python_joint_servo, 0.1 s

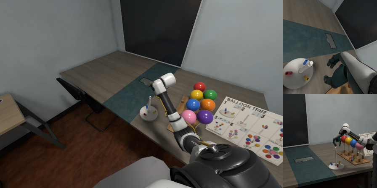R joints 22 24 107 10 -96 20, 499 -386 238, -6 -5 -100, 94 -33 -4, 32, tips 15 23 124, 23 70 125, 6 70 125, -10 40 66, -21 39 60. Torso joints 394. Base. Camera 73 -39 750, 66 -30 -69, -42 -91 0
arm.servo_j([0.385, 0.427, 1.866, 0.179, -1.676, 0.343])
arm.gripper.move(0.032)
arm.move_thumb(0.015, 0.023, 0.124)
arm.move_index(0.023, 0.070, 0.125)
arm.move_middle(0.006, 0.070, 0.125)
arm.move_ring(-0.010, 0.040, 0.066)
arm.move_little(-0.021, 0.039, 0.060)
torso.move(0.394)
base.move(0.000, 0.000, 0.000)

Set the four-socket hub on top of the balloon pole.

arm.servo_j([0.386, 0.452, 1.788, 0.100, -1.696, 0.433])
arm.move_thumb(0.016, 0.023, 0.124)
arm.move_ring(-0.010, 0.040, 0.065)
